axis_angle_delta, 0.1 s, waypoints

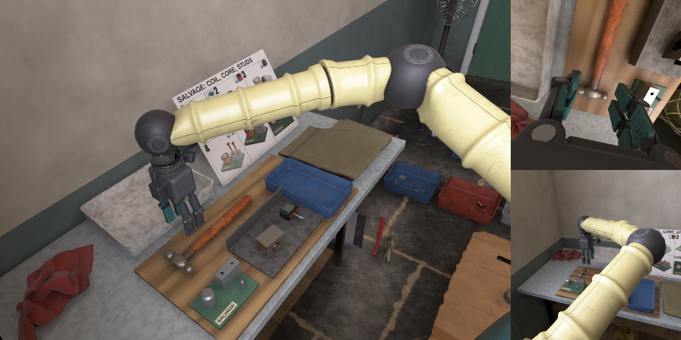R 706 264 136, 0 0 -100, -88 -47 0, 56. Camera 100 297 718, 74 -26 -62, -39 -92 -8

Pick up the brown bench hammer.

position: -0.1 0.1 -2.0; rotation: 0.33 -0.94 -0.05 0.1; gripper: 4.3
